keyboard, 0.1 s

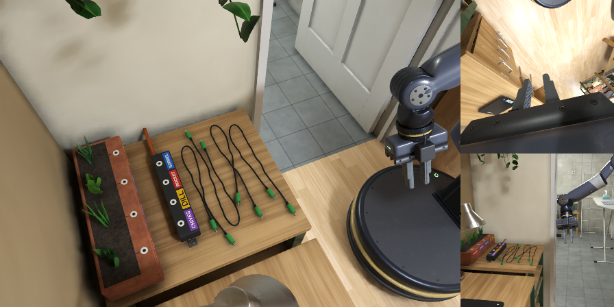R 415 699 399, 28 86 -42, 95 -20 23, 24. Base. Camera 906, 0 83 56, 100 0 0

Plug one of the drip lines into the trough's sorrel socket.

> a1 f2 s8 k1 q6 j3
